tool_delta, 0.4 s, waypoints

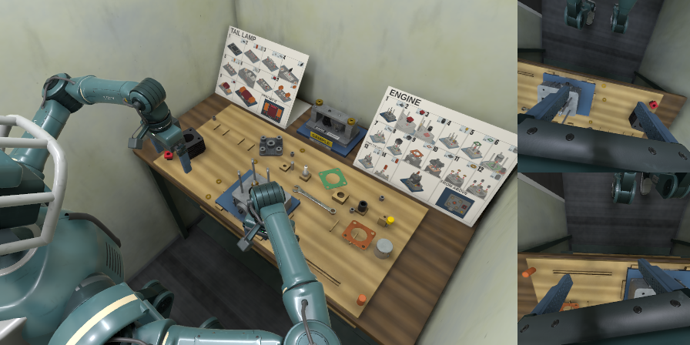R -20 773 399, 0 100 -1, -90 1 44, 110. L -278 648 605, 0 100 0, -75 0 66, 110. Base. Camera 947, -5 77 64, 100 7 0

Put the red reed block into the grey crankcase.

R500500500500500500500 L500500500 B529494500
